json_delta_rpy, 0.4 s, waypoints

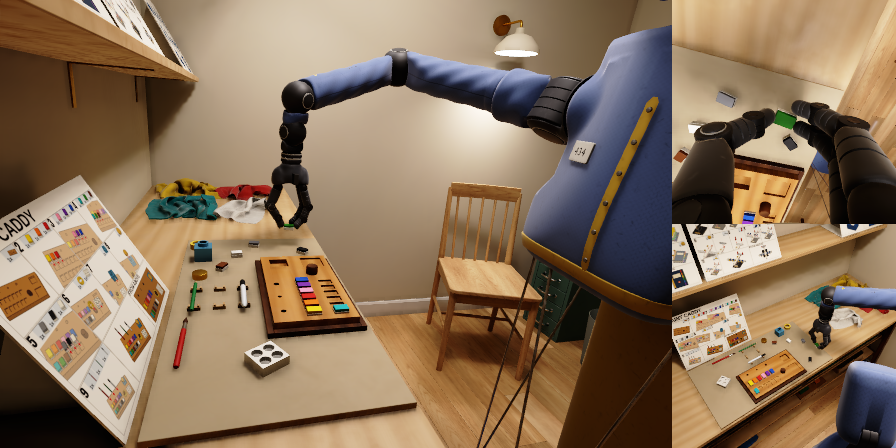R 713 -489 887, 1 0 -100, -95 -32 -1, 22, tips 0 -23 177, 15 19 177, -15 24 178. Base. Camera 740 645 1237, -15 -94 -30, -99 13 8

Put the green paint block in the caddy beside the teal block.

{"arm": {"position": {"x": -24.5, "y": 113.9, "z": 7.3}, "rotation": {"roll": -0.4, "pitch": 0.6, "yaw": -0.5}, "grip": 0.05, "thumb": {"thumb_x": 0.0, "thumb_y": 2.2, "thumb_z": -0.9}, "index": {"index_x": 0.0, "index_y": -0.3, "index_z": -0.4}, "middle": {"middle_x": 0.0, "middle_y": -4.3, "middle_z": -1.5}}, "base": {"forward": 0.0, "left": -0.2, "turn_left": -0.1}}
